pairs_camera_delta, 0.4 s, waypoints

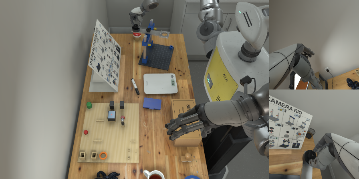R 9 -433 1533, 4 60 80, -82 -43 37, 13, tips 15 29 134, 17 69 135, 7 47 79, -11 43 70. L 146 110 625, -47 61 64, 86 17 48, 104, tips 9 10 133, 25 -112 135, 6 -113 135, -11 -113 131. Base. Camera 1229, 0 -59 -81

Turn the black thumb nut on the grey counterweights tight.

R: position x=-1 y=+0 z=-1 rotation rx=+1.9 ry=+23.3 rz=+30.8 grip=-13 thumb thumb_x=+1 thumb_y=+14 thumb_z=-4 index index_x=+2 index_y=-13 index_z=-4 middle middle_x=+0 middle_y=+0 middle_z=-4 ring ring_x=+0 ring_y=+1 ring_z=-4 | L: position x=+0 y=+1 z=+0
